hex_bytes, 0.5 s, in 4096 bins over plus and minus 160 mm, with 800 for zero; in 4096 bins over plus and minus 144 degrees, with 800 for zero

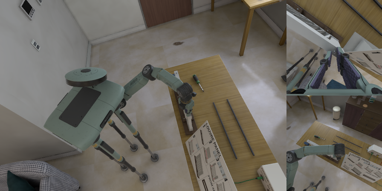R 10 1101 614, 0 100 0, 66 0 -75, 15. Base. Camera 2170, -21 79 58, 97 26 0

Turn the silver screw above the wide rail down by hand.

82384B8107FD7FF49CFFF800800800
